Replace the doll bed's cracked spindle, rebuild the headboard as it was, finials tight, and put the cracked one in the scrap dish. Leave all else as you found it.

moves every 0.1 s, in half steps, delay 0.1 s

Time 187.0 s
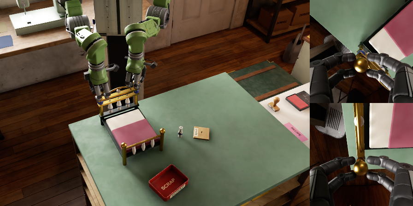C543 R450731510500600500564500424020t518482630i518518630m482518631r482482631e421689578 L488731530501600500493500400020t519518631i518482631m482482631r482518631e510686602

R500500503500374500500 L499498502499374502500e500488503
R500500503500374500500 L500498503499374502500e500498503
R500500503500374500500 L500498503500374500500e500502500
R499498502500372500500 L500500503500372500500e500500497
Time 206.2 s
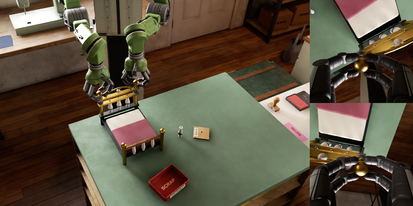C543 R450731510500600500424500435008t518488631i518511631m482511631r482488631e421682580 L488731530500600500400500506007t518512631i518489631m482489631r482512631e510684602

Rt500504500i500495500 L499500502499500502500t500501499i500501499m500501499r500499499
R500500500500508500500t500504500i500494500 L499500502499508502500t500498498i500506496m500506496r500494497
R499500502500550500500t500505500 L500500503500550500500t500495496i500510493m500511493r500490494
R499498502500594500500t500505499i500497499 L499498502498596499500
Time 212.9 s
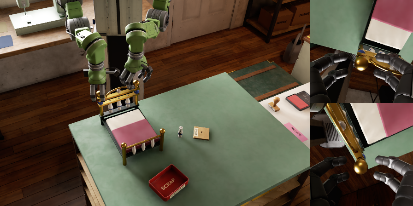C543 R450729509500600500507500400052t519466630i518534630m482533630r482467630e422690577 L488728530500600500428500431051t519533631i518466631m482466630r482534631e509689600

R498472503500484500500t500501500r500501500 L510474493496454495500
R492476501500470500500i500499500 L527490480496430492500
R482482497500454500500t500501500i500499500m500499500 L542504466496412492500t500499500i500501500m500501500r500499500
R472486494500438500500i500499500 L551510458495396489500
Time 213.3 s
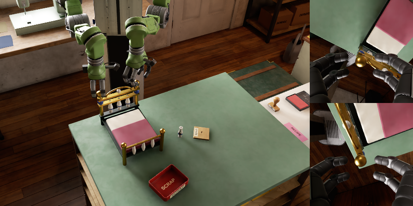C543 R449724509500600500522500402049t519468630i518533630m482532630r482468630e422686577 L492724527505600499458501409049t519532631i518467631m482468630r482533631e509685597

R463490490500426500500 L554510453498388486500
R455492490500420500500 L557510452501386486500
R453490490500416500500 L557510452503386485500e498480432
R451488492502414501500 L557510452505386486500
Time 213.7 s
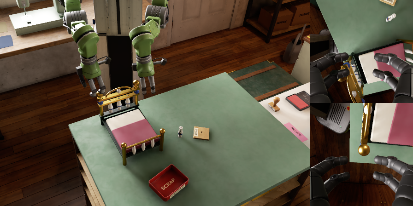C543 R441722507500600500568500427048t519468630i518532630m482532630r482468630e419682578 L504727517512599506535501406047t519531631i518468631m482468630r482532631e508680586

R453488490500412503500 L558510451507386488500
R453490490499412502500e488488496 L560510452510384490500e508476451
R453490490500412500500 L560510452510384493500
R453490490500412500500e489498492 L560512452512384497500
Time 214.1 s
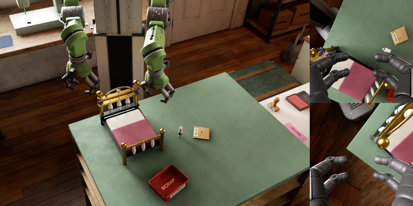C543 R432720505500600500598500480048t519468630i518532630m482532630r482468630e416678578 L515730507509597521592500461047t519531631i518468631m482468630r482532631e511673568

R454488489499414502500e492498487 L557512455513386499500
R454490489499414502500e489496487 L552520463512386501500e550484438
R453488490502412501500e489492487 L548526468510386503500e555508456
R453490493502412501500 L543534475510386507500
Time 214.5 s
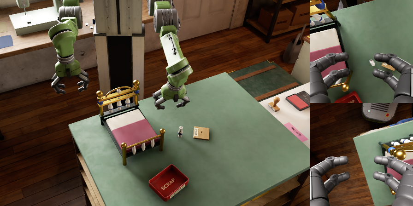C543 R422718502500600500592500540048t519468630i518532630m482532630r482468630e414677576 L526733498487594530591500541047t519531631i518468631m482468630r482532631e521668555

R451488492499412502500 L537536480509384509500
R451488492499412502500 L529544484505384511500
R451490492500412500500 L521552491502384511500
R453488490500416500500 L515558496501386513500
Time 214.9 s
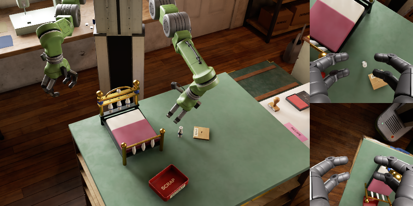C543 R413716500500600500558500582048t519468630i518532630m482532630r482468630e412674575 L532740494463591518542499591047t519531631i518468631m482468630r482532631e529670555

R454490491499422502500 L510560500499392512500
R463492493499434502500 L503556502496406509500
R474496496500450500500 L499542504495430506500
R486496499500474500500 L496522505495462504500
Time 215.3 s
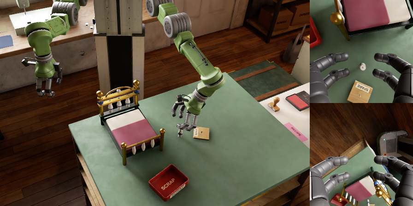C543 R404714498500600500502500600048t519468630i518532630m482532630r482468630e410671572 L535753492455587482462499593047t519531631i518468631m482468630r482532631e528680571

Re500498497 L497506500497488500500e491540519
hold
R502500501 L499500502
hold
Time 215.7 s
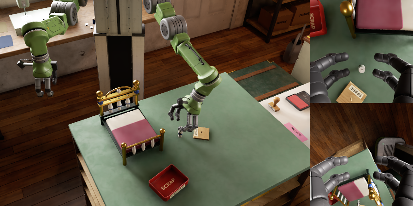C543 R403714497500600500495500600048t519468630i518532630m482532630r482468630e409671572 L534755492456587477453500588047t519531631i518468631m482468630r482532631e527685573

L499506504t500497500i500504500m500504500r500496500
L496522505t500491500i500510500m500510500r500490500
L495536504t500490500i500511500m500512500r500488500
L496534502t500488500i500513500m500512500r500488500
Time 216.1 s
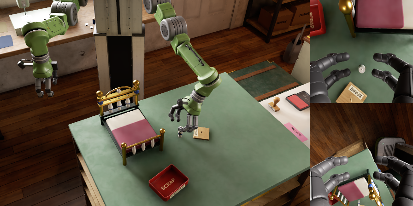C543 R403714497500600500495500600048t519468630i518532630m482532630r482468630e410671572 L534758492456587477453500588035t519525631i518474631m482474631r482526631e527686573

L499524502i500513500m500512500r500488500
Lt500494500i500506500m500507500r500495500
Lt500495500i500506500m500505500r500494500
Lt500505500i500502499m500501500r500498499
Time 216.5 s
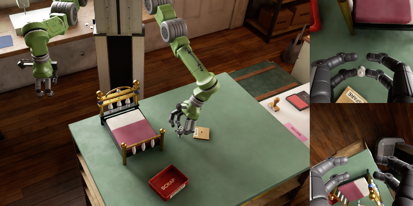C543 R403714497500600500495500600048t519468630i518532630m482532630r482468630e410671572 L534763492456587477453500588013t519515631i518486631m482486631r482515631e527687573

Lt500505498i500505497m500504497r500495497
L499500502t500502498i500507496m500507496r500492496
Lt500498498i500507496m500508495r500491495
Lm500508496r500492496
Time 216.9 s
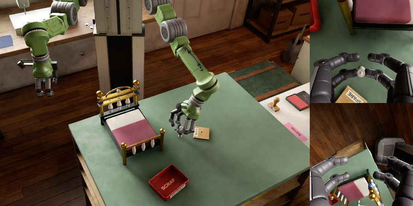C543 R403714497500600500495500600048t519468630i518532630m482532630r482468630e410671572 L534763492456587477453500588010t519518629i518492628m482486630r482513630e527687573

Li500502499
hold
hold
hold
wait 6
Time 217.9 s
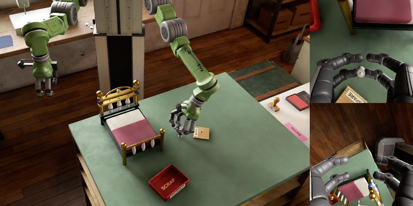C543 R403714497500600500495500600048t519468630i518532630m482532630r482468630e410671572 L534763492456587477453500588005t519516628i518495627m482487630r482513630e527687573

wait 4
L499476502
L499456502500498500500
L499448492499488502500
L497456483498476503500
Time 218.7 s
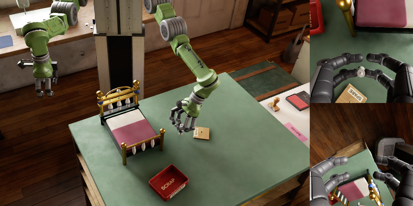C543 R403714497500600500495500600048t519468630i518532630m482532630r482468630e410671572 L534756491457587475450500587005t519516628i518495627m482487630r482513630e526685574

L495458459496458505500
L493456438495446506500
L492448420492434507500
L490444409491426506500
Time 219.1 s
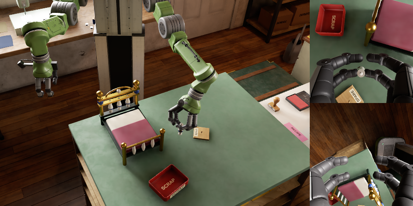C543 R403714497500600500495500600048t519468630i518532630m482532630r482468630e410671572 L533747479465584459423500564005t519516628i518495627m482487630r482513630e524684575

L488440405489422505500
L488440405489422505500
L489438403489420502500
L489440403488422499500
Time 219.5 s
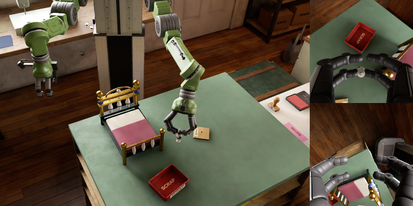C543 R403714497500600500495500600048t519468630i518532630m482532630r482468630e410671572 L532737461487581442402499521005t519516628i518495627m482487630r482513630e520682573

L488440402487422498500
L488442402488422496500
L487442406488426496500
Re498500499 L488444412489432495500e459456386
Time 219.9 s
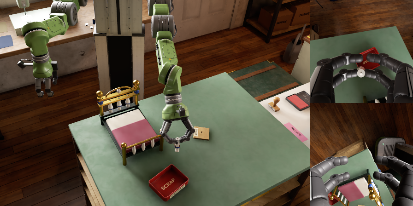C543 R403714497500600500495500600048t519468630i518532630m482532630r482468630e410671572 L531724438525576439408500462005t519516628i518495627m482487630r482513630e512672554

Re498500499 L489454427492442494500e462460393
Re501500498 L492460442494454495500e465456405
L497474470496472495500e478464439
L500486490e491480471
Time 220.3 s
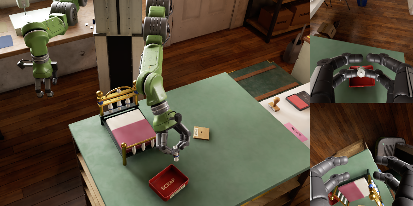C543 R403714497500600500495500600048t519468630i518532630m482532630r482468630e410671572 L529717426545572447424500435005t519516628i518495627m482487630r482513630e507666539

L501498506500496500500e499494492
Le501496496
L502496504500500500500
hold
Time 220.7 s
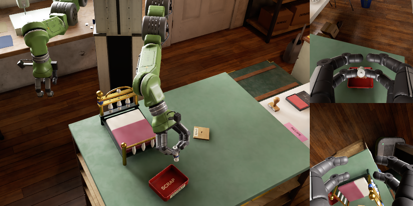C543 R403714497500600500495500600048t519468630i518532630m482532630r482468630e410671572 L529716426547572448426500433005t519516628i518495627m482487630r482513630e506664535

hold
hold
R500500503 L499500504
R500506503 L501504506
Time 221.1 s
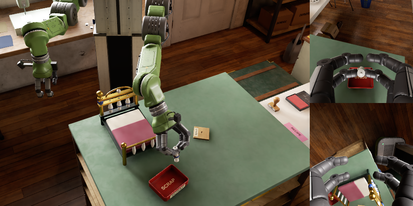C543 R403714497500600500495500600048t519468630i518532630m482532630r482468630e410671572 L529717426547572449426500433005t519516628i518495627m482487630r482513630e506664535

R500516503e499522494 L501516506e500520497
R500530503e499538494 L502532504e500536497
R500544503e501550496 L500546503e500548497
R500554500e500552497 L500552500e501548496
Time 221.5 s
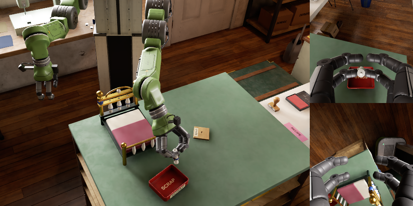C543 R403719497500600500495500600048t519468630i518532630m482532630r482468630e410675572 L529722426547572449426500433005t519516628i518495627m482487630r482513630e506668535

R500560503e500556497 L500558503e501550496
R500556503e500554497 L499556504e500550497
R500550503e500552497 L499548504e500548497
R500544503e501548496 L499544504e500546497
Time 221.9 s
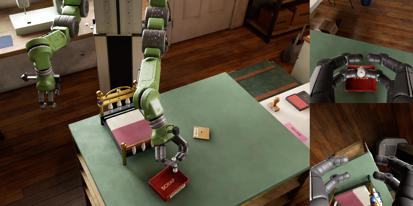C543 R403732497500600500495500600048t519468630i518532630m482532630r482468630e409689572 L529735426547572449426500433005t519516628i518495627m482487630r482513630e506681535

R500544503e500548497 L502544504e501544496
R500544503e500546497 L502544504e501544496
R500546503e500546497 L500544503e501544496
R500544503e500546497 L500542503e500542497
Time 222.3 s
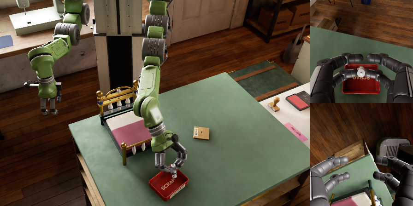C543 R403742497500600500495500600048t519468630i518532630m482532630r482468630e410698572 L529744426547572449426500433005t519516628i518495627m482487630r482513630e506691535

R500542503e500544497 L500542503e500542497
R500538503e501542496 L500538503e500540497
R500528503e499536494 L500528503e500536497
R500516503e501522496 L500514503e500522497
